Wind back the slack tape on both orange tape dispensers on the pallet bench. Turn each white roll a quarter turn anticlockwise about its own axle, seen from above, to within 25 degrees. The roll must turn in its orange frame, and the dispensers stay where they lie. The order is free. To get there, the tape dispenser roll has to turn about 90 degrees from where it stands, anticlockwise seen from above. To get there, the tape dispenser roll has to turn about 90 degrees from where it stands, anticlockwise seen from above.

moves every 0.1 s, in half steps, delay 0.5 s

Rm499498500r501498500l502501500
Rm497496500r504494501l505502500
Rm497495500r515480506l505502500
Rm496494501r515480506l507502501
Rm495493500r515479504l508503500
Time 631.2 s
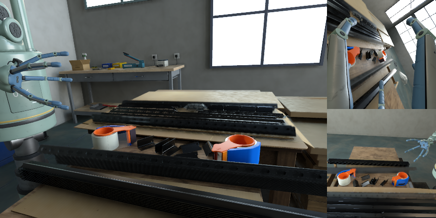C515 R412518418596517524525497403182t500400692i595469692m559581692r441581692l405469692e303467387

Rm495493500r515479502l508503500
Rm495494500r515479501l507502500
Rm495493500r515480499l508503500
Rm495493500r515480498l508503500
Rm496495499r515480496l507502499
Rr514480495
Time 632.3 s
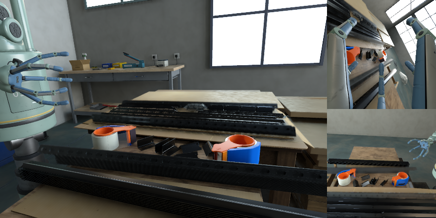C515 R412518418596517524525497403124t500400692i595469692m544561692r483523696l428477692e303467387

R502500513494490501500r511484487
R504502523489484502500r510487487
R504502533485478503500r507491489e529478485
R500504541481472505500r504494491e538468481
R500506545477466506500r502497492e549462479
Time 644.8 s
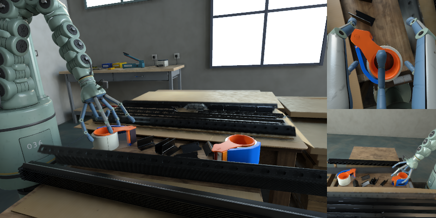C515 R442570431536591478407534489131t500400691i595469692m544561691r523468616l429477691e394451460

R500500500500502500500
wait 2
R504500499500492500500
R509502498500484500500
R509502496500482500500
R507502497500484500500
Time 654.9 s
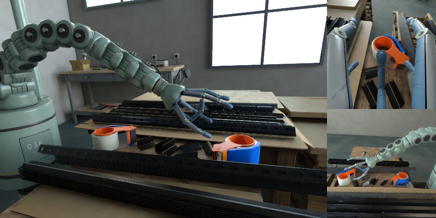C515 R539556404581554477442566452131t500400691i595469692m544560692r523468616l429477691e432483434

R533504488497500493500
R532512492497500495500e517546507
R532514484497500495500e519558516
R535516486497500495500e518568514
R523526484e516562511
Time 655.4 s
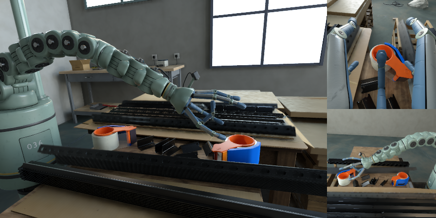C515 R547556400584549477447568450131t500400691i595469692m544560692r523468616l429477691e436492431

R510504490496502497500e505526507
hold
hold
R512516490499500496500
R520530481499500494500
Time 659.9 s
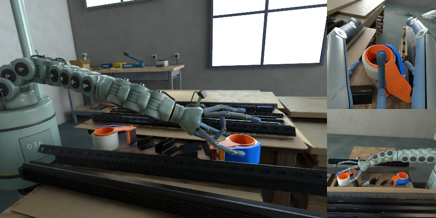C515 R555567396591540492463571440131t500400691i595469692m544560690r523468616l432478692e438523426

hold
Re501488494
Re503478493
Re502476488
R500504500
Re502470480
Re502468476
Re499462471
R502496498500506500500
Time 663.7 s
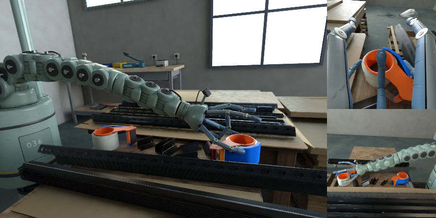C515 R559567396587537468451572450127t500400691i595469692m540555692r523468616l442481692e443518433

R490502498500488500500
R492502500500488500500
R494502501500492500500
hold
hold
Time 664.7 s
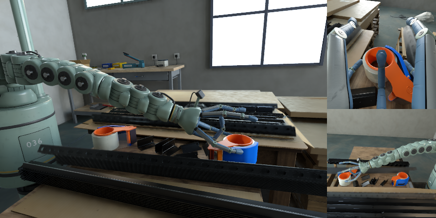C515 R555567397592537485462572442126t500400691i595469692m540555692r523468616l443482693e435518418

Rl498499499
hold
hold
hold
R504498501500508500500
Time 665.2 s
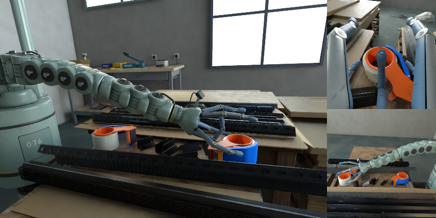C515 R555567397592537486462572442132t500400691i595469692m545562691r523468616l434478692e435518418

R510498500500518500500
R514498503500522500500
R514498503500522500500
R508498501500516500500
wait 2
R500502500
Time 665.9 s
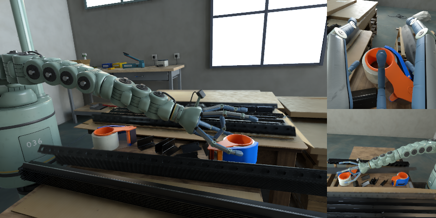C515 R556567397591537480458572444132t500400691i595469692m545562691r523468616l432478691e436518421

hold
R500500500
Rm495493501l508503501
hold
Rm495493501l508503501
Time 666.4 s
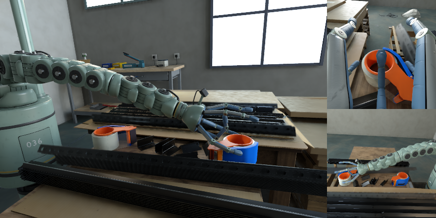C515 R557567396588537471453572449132t500400691i595469692m545562691r523468616l432478691e440518427

Rm495494500l508503500
Rm495493500l507502500
Rl508503500
hold
hold
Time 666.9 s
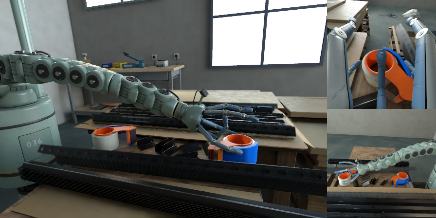C515 R557567396588537471453572449128t500400691i595469692m541557692r523468616l438480692e440518428

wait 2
R496500499500492500500l508503500
R490500498500486500500
R489500494500484500500
R492502500500484500500
R493502497500488500500
R491502496500488500500
R492502499500488500500
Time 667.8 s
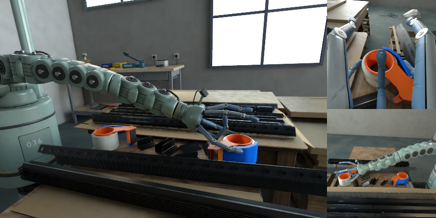C515 R557567397589537473454572448126t500400691i595469692m540555692r523468616l442481693e439518426

R492502499500490500500
hold
R500502500500496500500
hold
hold
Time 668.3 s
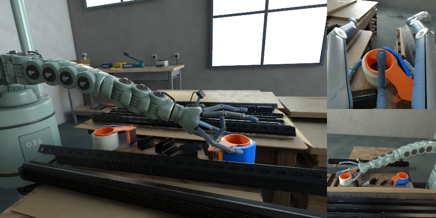C515 R555567397591537483460572443127t500400691i595469692m540556692r523468616l442481693e435518419

Rm504505500l492497500
Rm505507499
Rm505507499l492497500
Rl493498499
Rm500501500
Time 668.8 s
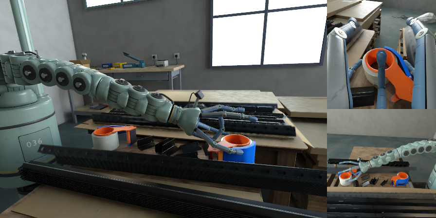C515 R554567396592537488463572441127t500400691i595469692m540556692r523468616l443481693e434519416

Rl498499499
hold
hold
hold
R504498501500510500500
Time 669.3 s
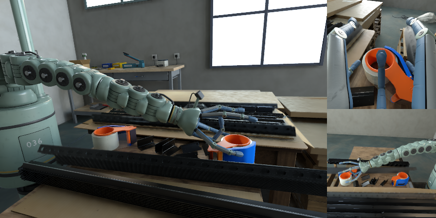C515 R554567397592537488463572441133t500400691i595469692m546563691r523468616l434478693e434519416

R508496501500516500500
R507496505500512500500
hold
R500500500
hold
Rm495493501l508503501
hold
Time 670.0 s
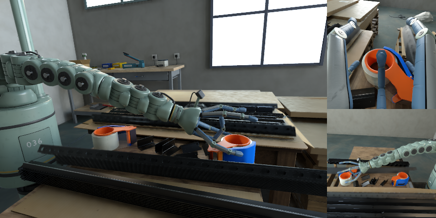C515 R555567397591537483460572443132t500400691i595469692m546563691r523468616l432478692e435518419

Rm495493501l508503501
Rm496494500l508503500
Rm495493500l507502500
Rl508503500
hold
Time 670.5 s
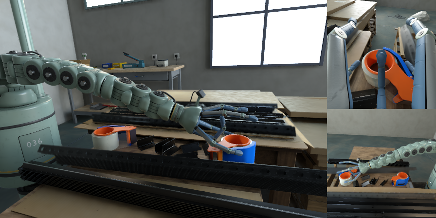C515 R555567396591537481459572444129t500400691i595469692m543559692r523468616l436479692e436518420

Rl508503500
R500500500
Rl508503500
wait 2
R496500499500494500500
R494502499500488500500
R493502497500486500500
R492502499500488500500
R492502499502490500500
R493502497502490502500
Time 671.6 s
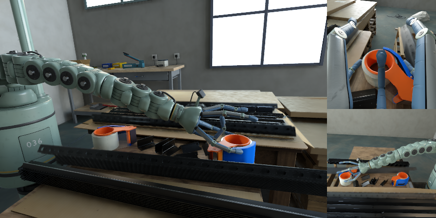C515 R555567396591537481459572444127t500400691i595469692m540556692r523468616l442481693e436518420

R493502497500490502500
R494502497500492500500
R496502499500494500500
hold
R500502500
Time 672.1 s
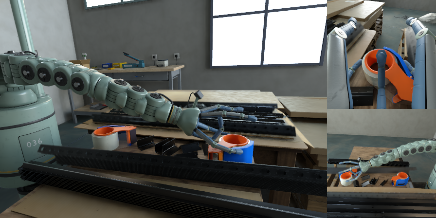C515 R554567397592537491465572440127t500400691i595469692m540556692r523468616l442481693e433518415

hold
Rm504505500l492497500
Rm505507499
Rm505507499l492497500
Rl494498499
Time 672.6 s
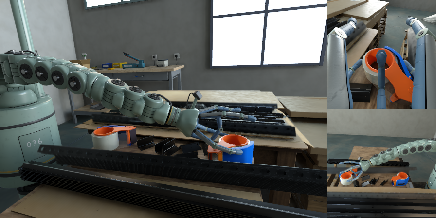C515 R553567396593538496468572438127t500400691i595469692m540556692r523468616l442481693e433517412

Rm501501500
Rm500499500l498499499
hold
hold
hold
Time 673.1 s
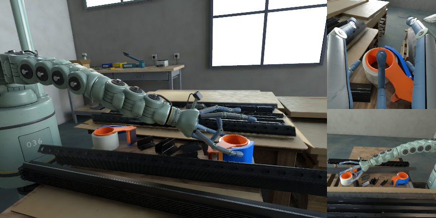C515 R553567397593538496468572438132t500400691i595469692m545562691r523468616l434479693e433517412

hold
R500478500
R498454500
R485432503
R472424509
R461422511
R463420511
R461420511
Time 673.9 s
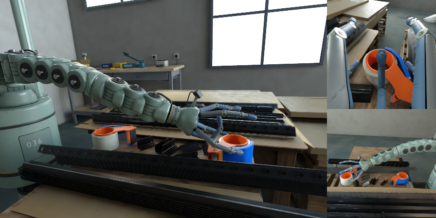C515 R553564397593537496468572438132t500400691i595469692m545562691r523468616l431478692e433516412

R464426509
R478452506
hold
hold
R500500500
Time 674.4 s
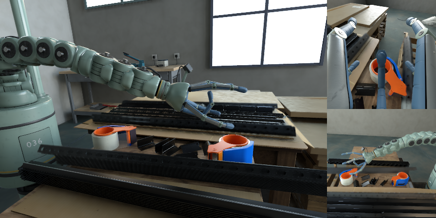C515 R545544399593537495468571438132t500400691i595469692m545562691r523468616l431478692e425497413

R496498501t500518501i479507500m501501501r489515537l494498500
R476490508t500516500i485505500m504506501r437587577l489496500
R458486517t500504499i497501499m507510500r432594567l485495499
R454490518t500488499i512496499m509512499r440582525l484495499e466482530
R463494513t500488501i515495500m509513500r470542498l485495500e485468546
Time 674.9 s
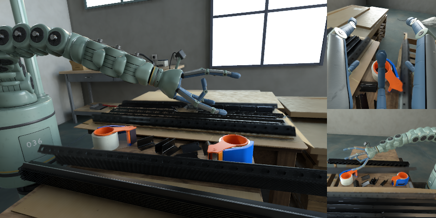C515 R541536400593538496468572438132t500400691i595469692m545562691r523468616l431478692e420488416

R468488508t500491500m506508500e498460553
R477486504t500494499e500468541
R489492502t500498499e502482521
Rt500501500i499500500
R500500502
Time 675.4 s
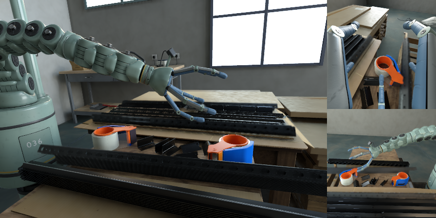C515 R533534403593538496468572438169t500405691i589471691m555575691r451568693l411471691e414485420

hold
hold
hold
hold
hold
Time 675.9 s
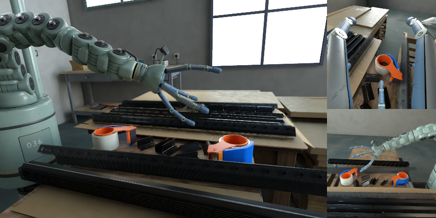C515 R529532404593537496468572438182t500400691i595469692m559581691r441581691l405469692e413480427

hold
hold
hold
R500500500
hold
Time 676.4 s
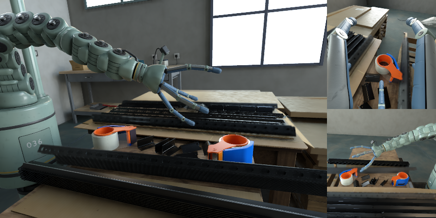C515 R529532404593538496468572438182t500400691i595469692m559581691r441581691l405469692e413479427

hold
hold
hold
hold
hold
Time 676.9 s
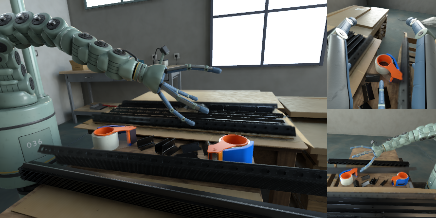C515 R529532404593538496468572438182t500400691i595469692m559581691r441581691l405469692e413479427

done
